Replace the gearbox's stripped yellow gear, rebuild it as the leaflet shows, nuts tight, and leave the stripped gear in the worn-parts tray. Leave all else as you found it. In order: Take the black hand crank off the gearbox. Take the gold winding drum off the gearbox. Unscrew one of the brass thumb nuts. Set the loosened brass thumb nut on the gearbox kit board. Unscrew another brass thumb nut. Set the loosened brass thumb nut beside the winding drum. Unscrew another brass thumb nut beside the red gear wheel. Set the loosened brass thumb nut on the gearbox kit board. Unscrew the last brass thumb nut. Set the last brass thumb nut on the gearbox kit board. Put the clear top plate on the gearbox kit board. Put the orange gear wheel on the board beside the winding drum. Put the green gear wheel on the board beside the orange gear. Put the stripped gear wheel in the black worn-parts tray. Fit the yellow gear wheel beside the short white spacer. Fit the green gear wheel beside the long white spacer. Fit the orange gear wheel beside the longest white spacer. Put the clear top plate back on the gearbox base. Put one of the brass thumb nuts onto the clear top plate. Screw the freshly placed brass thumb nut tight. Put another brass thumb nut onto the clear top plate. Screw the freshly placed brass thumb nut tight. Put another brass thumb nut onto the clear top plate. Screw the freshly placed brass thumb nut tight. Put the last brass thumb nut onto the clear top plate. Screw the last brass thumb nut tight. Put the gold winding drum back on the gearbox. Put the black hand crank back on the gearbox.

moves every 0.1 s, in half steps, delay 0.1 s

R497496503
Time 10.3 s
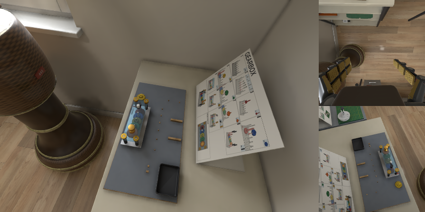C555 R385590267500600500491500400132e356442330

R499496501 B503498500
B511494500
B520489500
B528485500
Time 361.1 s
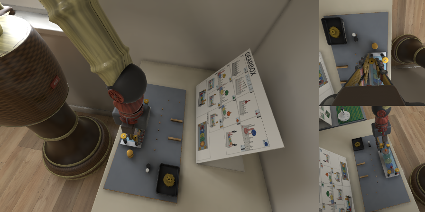C555 R487627304500600500408500540020e429474331

R500496503500618500500
R499496501499618501515
R499496501499618501508
R499496501497602500500
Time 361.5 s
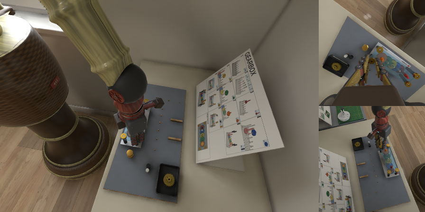C555 R487627304500600500474500597021e429475331

R500498500499520499500
R497498503500430500500
R497498503500388500500
R499496501500382500489
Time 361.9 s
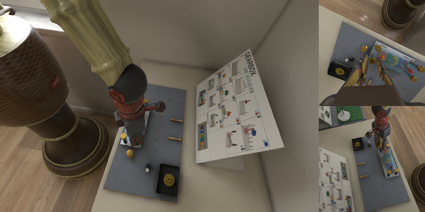C555 R487627304500600500448500586028e429474332

R499496501500382500500
R497496503501398499500
R500496500501480499500
R500496500500570500500
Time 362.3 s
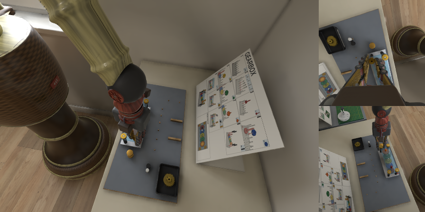C555 R487627304500600500410500543021e429475331

R500496500499612501496
R500496500499620501515
R500496500499620499508
R500496500499604499500
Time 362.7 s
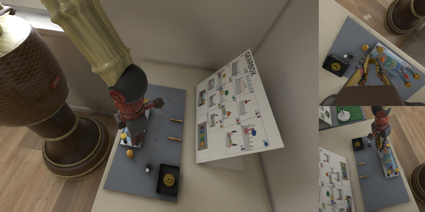C555 R487627304500600500474500596020e429475331

R500496500499522499500
R499496501500432500500
R497498503500390500500
R497496503500382500500
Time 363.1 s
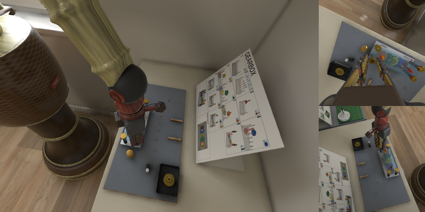C555 R487627304500600500449500586029e429475331

R497496503500380500500
R497496503500380500500
R499498501500382500500
R499496501501382499500
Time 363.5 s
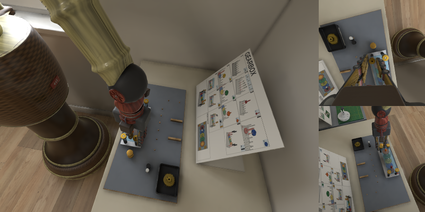C555 R487627304500600500401500513029e429475332

R499496501501382499500
R496496501500382500489
R496498501500382500500
R499496501500398500500
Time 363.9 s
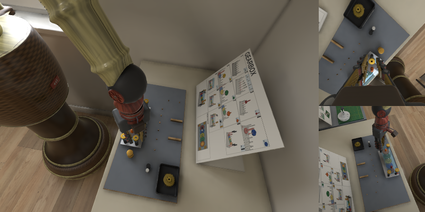C555 R487627304500600500428500431029e429475331

R499496501500480500500
R499496501500570500500
R499496501500612500500
R499496501500618500500
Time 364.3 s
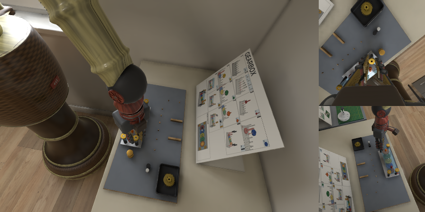C555 R487627304500600500411500454021e429475331

R500496503499618501496
R500496503499618501500
R500496503499618499500
R499496501499620499500
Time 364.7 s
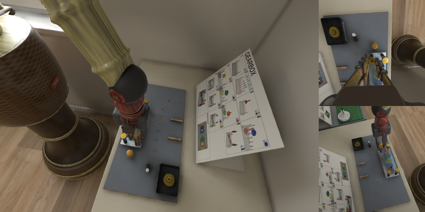C555 R487627304500600500408500540021e429475331

R500496500499620499500
R500496500499618501514
R500496500499618501508
R500496500499602499500
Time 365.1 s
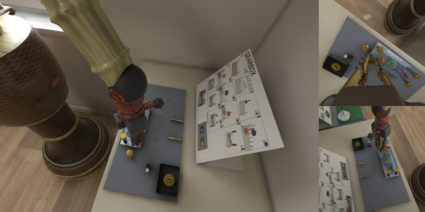C555 R487627304499600500474500597021e429475331

R500496500499520499500
R500496500499430499500
R497498503500388500500
R497498503500382500500
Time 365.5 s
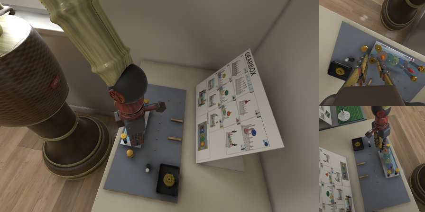C555 R487628304500600500449500586029e429475332

R497496503500382500500
R497496503500380500500
R497496503501380499500
R499496501501382499500
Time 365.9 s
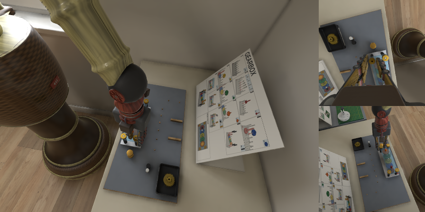C555 R487628304500600500401500513029e429475332

R499496501500382500500
R499496501500382500489
R499496501500382500500
R499496501500390500500
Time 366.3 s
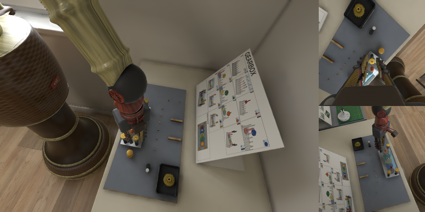C555 R487627304500600500428500431029e429475331

R497498503500430500500
hold
R499496501
hold
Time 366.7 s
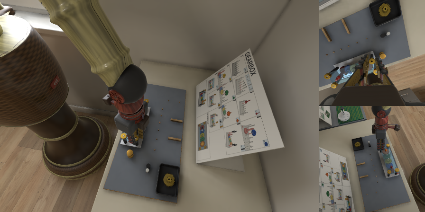C555 R487628304500600500452500412021e429475331

hold
R499496501500500500496
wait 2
R499496501499550499500
R499496501499600499500
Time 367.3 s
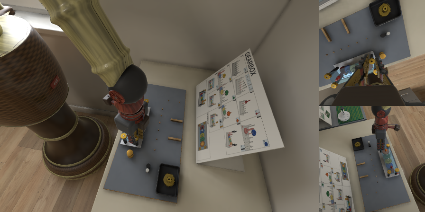C555 R487628304500600500440500420021e429475331

R499496501500616500500
R499496501500618500500
R500496503499620501500
R500496503499618501500
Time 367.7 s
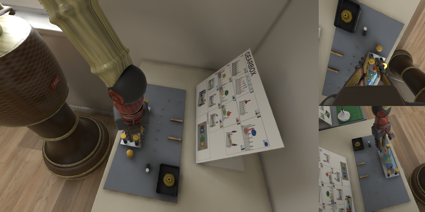C555 R487628304500600500400500497021e429475331

R499496501499618499500
R500496500499618499500
R500496500499618499500
R500496500499618501515
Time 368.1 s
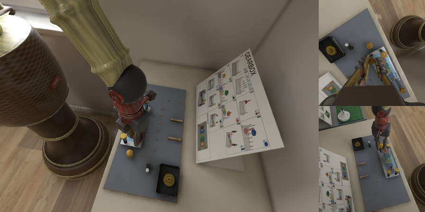C555 R487628304500600500435500576021e429475331

R500496500499620501508
R500496500499604499500
R500496500499520499500
R500496500499430499500
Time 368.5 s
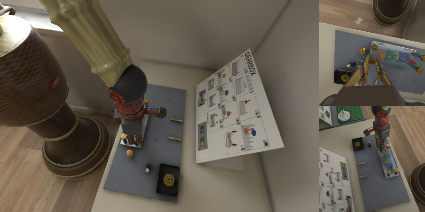C555 R487628304500600500488500599023e429475331

R499496501500388500500
R496496504500380500500
R497496503500380500500
R496496501500382500500
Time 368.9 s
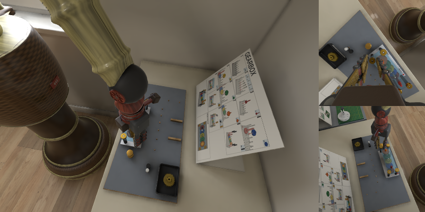C555 R487628304500600500416500555029e429475332

R499496501501382499500
R497496503501382499500
R497498503500382500500
R499498501500380500489
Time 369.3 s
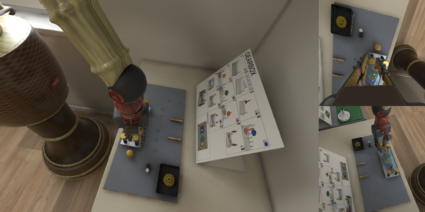C555 R487628304500600500405500469029e429475332

R499496501500380500500
R499496501500398500500
R497496503500482500500
R499496501500570500500
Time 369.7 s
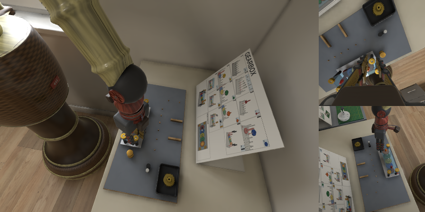C555 R487628304500600500437500422022e429475332

R499496501500610500500
R499496501500618500500
R499496501500620500500
R499496501497620500496
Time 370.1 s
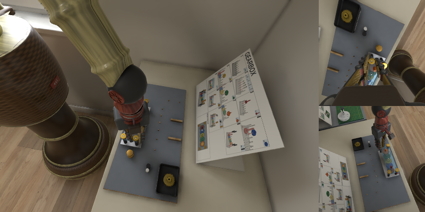C555 R487628304500600501400500497020e429475331

R499496501497618500500
R499496501500618500500
R500496500500618500500
R500496500500618500515
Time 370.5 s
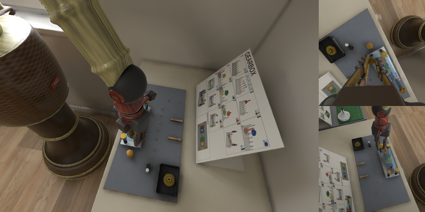C555 R487628304500600500435500576020e429475331

R500496500497620500508
R500496500497604500500
R500496500499518499500
R500496500500430500500
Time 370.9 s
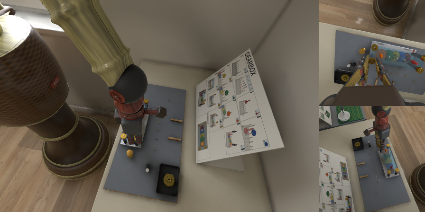C555 R487628304500600500488500599023e429475331

R497496503500388500500
R497498503500380500500
R497496503500382500500
R497496503501382499500
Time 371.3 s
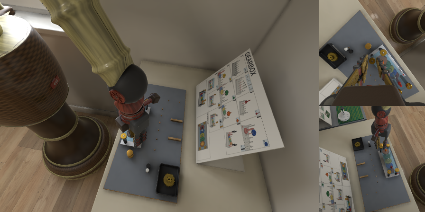C555 R487628304500600500417500555028e429475332

R497496503501382499500
R497498500500382500500
R499496501500380500500
R499496501500380500489
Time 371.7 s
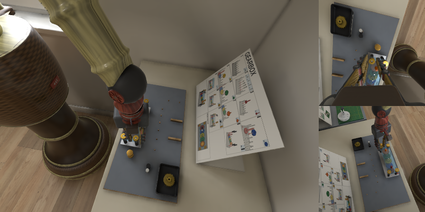C555 R487628304500600500405500469028e429475331

R499496501500382500500
R497496503500398500500
R497496503500480500500
R499496501500570500500
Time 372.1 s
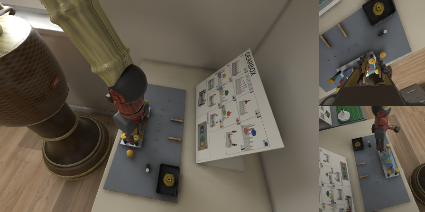C555 R487628304500600500438500422022e429475332

R499498501500612500500
R499498501500620500500
R499498501500618500496
R499496501497618500500
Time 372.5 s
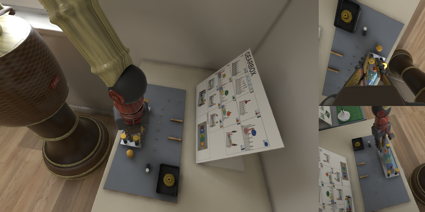C555 R487628304500600501400500496021e429475331

R499496501497618500500
R500496500500618500500
R500498500500620500500
R500498500499620499514
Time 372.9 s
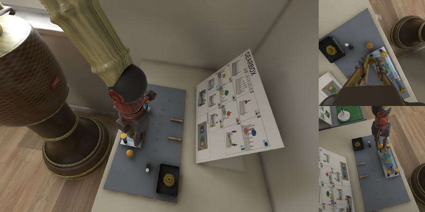C555 R487628304500600500435500576021e429475331

R500496500497618500508
R500496500500602500500
R500496500500520500500
R497496500499430499500
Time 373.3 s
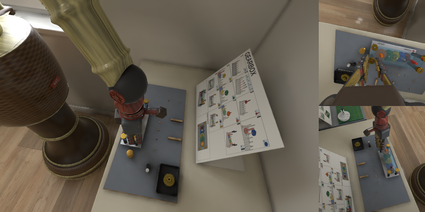C555 R487628304500600500488500599027e429475331

R496498501500388500500
R497496503500382500500
R498496504500382500500
R497496503500380500500
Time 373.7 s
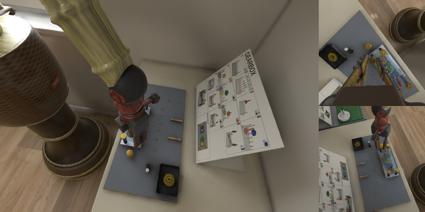C555 R487628304500600500417500555029e429475332

R499498501501380499500
R499496501501382499500
R499496501500382500500
R497496503500382500489
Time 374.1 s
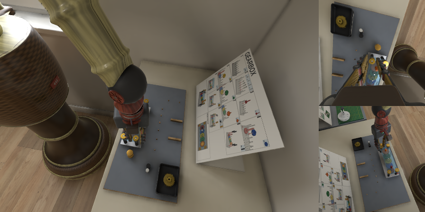C555 R487628304500600500405500469029e429475332

R497496503500382500500
R499496501500390500500
R499496501500430500500
hold
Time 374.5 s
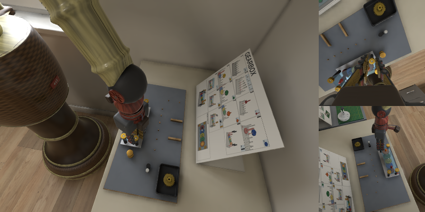C555 R487628304500600500451500413021e429475332

hold
hold
R499498501500500500496
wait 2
R499498501500550500500
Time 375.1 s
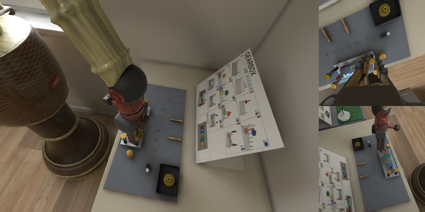C555 R487628304500600500452500412021e429475331

R499498501500600500500
R499498501499618499500
R499498501499618499500
R499498501500618500500
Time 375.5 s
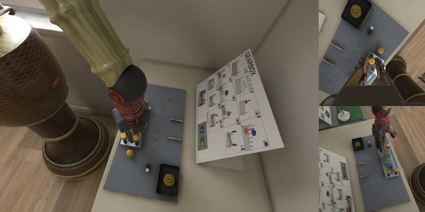C555 R487628304500600500403500474020e429475331

R499496501500618500500
R499496501499618501500
R499496501499618501500
R499498501499620499500
